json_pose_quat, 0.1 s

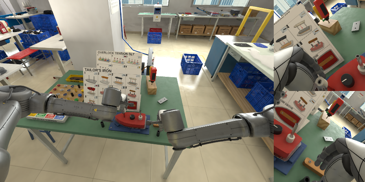R 544 -63 107, 0 0 -100, 100 1 0, 33, tips 15 26 134, 25 75 135, 7 75 135, -11 43 72. L 614 159 129, 0 0 -100, -100 -2 0, 14, tips 16 -33 134, 26 -63 135, 7 -65 135, -11 -47 60. Base. Head 8 40. Camera 140 12 693, 76 11 -65, 14 -99 0
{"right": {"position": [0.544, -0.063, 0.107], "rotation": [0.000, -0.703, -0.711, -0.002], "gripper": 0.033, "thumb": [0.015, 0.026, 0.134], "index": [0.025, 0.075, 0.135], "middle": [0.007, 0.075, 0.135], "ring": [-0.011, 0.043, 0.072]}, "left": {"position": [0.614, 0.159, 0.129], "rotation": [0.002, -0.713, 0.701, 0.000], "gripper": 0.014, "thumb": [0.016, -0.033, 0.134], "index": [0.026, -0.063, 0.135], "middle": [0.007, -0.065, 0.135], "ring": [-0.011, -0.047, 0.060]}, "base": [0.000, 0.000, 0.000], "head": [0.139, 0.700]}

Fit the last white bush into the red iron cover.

{"right": {"position": [0.545, -0.062, 0.089], "thumb": [0.015, 0.027, 0.135], "index": [0.025, 0.075, 0.136], "middle": [0.007, 0.076, 0.135]}, "left": {"position": [0.613, 0.160, 0.102], "gripper": 0.000, "thumb": [0.010, -0.058, 0.125], "index": [0.024, -0.055, 0.132], "middle": [0.006, -0.051, 0.128], "ring": [-0.011, -0.046, 0.060]}}
